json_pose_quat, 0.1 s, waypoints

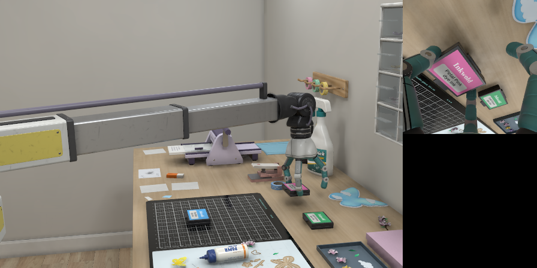R 401 -907 53, -7 -3 -100, -87 -49 7, 95, tips 0 -53 147, 55 32 147, -41 27 148. Camera -968 -439 548, 97 -12 -22, -13 -99 -3
{"arm": {"position": [0.401, -0.907, 0.053], "rotation": [0.030, 0.864, -0.502, -0.022], "gripper": 0.095, "thumb": [0.000, -0.053, 0.147], "index": [0.055, 0.032, 0.147], "middle": [-0.041, 0.027, 0.148]}}

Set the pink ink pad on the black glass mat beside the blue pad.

{"arm": {"position": [0.400, -0.907, 0.054], "rotation": [0.026, 0.863, -0.504, -0.016], "gripper": 0.080, "thumb": [0.000, -0.042, 0.147], "index": [0.056, 0.032, 0.147], "middle": [-0.033, 0.014, 0.146]}}
